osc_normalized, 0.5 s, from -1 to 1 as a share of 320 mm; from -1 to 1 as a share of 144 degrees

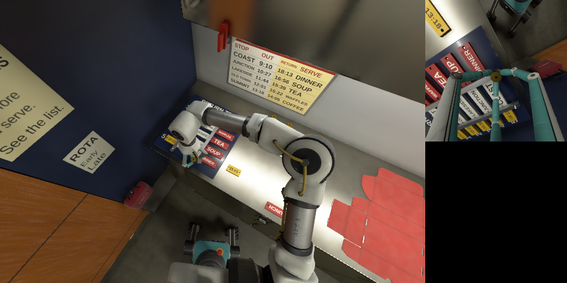R 498 123 50, 0 0 -100, -10 99 0, 22, tips 0 -17 199, 15 9 199, -16 9 199. Base. Camera 216 3 819, 45 5 -89, 10 -99 0

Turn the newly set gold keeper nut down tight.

[0.000, 0.001, 0.000, 0.000, 0.001, 0.007, 0.76, 0.000, -0.028, 0.007, 0.037, 0.014, 0.013, -0.036, 0.020, 0.012, 0.000, 0.000, 0.000]
